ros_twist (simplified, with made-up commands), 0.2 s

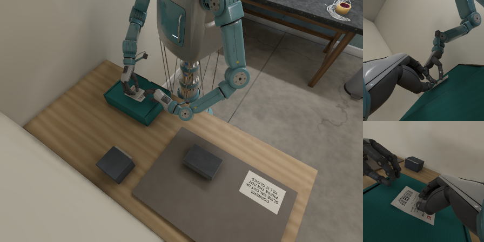R 421 69 90, -4 44 -90, 93 35 12, 14, tips 16 34 122, 21 62 124, 4 65 123. L 385 164 114, 34 -77 -53, -24 48 -85, 19, tips 15 -30 125, 21 -63 125, 4 -64 126. Base. Camera 631 785 922, -30 -43 -85, -80 59 -1

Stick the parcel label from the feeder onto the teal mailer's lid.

right_twist: {linear: {x: -0.023, y: 0.066, z: 0.001}, angular: {x: 0.00, y: 0.00, z: 0.00}}
right_gripper: {position: 0.029}
right_thumb: {thumb_x: -0.006, thumb_y: -0.049, thumb_z: 0.010}
right_index: {index_x: 0.000, index_y: 0.032, index_z: 0.008}
right_middle: {middle_x: 0.000, middle_y: 0.028, middle_z: 0.010}
left_twist: {linear: {x: -0.049, y: 0.129, z: 0.055}, angular: {x: 0.17, y: 0.14, z: 0.46}}
left_gripper: {position: 0.018}
left_thumb: {thumb_x: 0.000, thumb_y: 0.000, thumb_z: 0.000}
left_index: {index_x: 0.000, index_y: 0.000, index_z: 0.000}
left_middle: {middle_x: 0.000, middle_y: 0.000, middle_z: 0.000}
cmd_vel: {linear: {x: 0.000, y: 0.000}, angular: {z: 0.00}}
